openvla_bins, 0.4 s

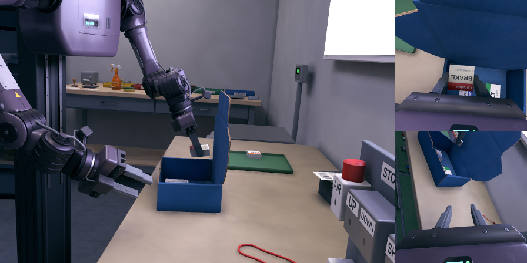R -129 122 869, 74 39 55, 65 -64 -42, 44. L 2 53 1188, 38 90 23, 10 21 -97, 55. Base. Camera 408, 6 -98 -20

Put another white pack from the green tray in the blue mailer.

128 128 128 128 128 128 102 135 140 111 128 137 124 105 128 128 128
